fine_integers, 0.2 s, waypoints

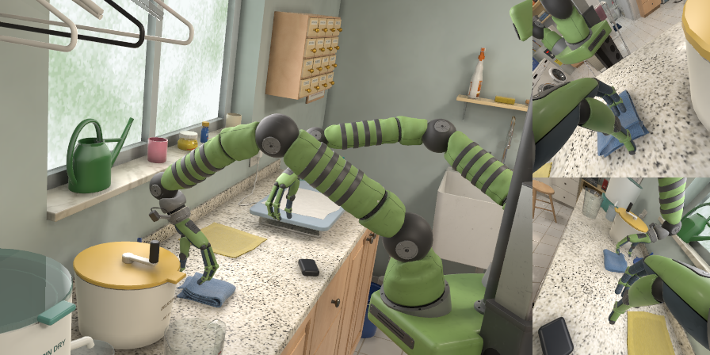R 508 343 177, -1 3 -100, -33 94 4, 36, tips 15 15 147, 23 67 143, 6 67 144. L 398 665 57, 2 2 -100, 68 74 3, 59, tips 15 -4 146, 24 -77 143, 6 -77 144. Camera -1034 1167 792, 86 -42 -28, -41 -91 11
50784,34278,17681,5314,-30920,-551,3638,1504,1524,14663,2317,6670,14344,588,6653,14352,39773,66518,5746,11367,29128,481,5866,1485,-354,14601,2356,-7728,14327,610,-7713,14385

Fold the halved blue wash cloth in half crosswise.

50858,34351,17670,5540,-30875,-557,3637,1516,1522,14667,2320,6663,14347,591,6624,14382,39899,66912,2584,11504,29501,-1333,5837,1497,-311,14563,2381,-7685,14318,609,-7723,14383
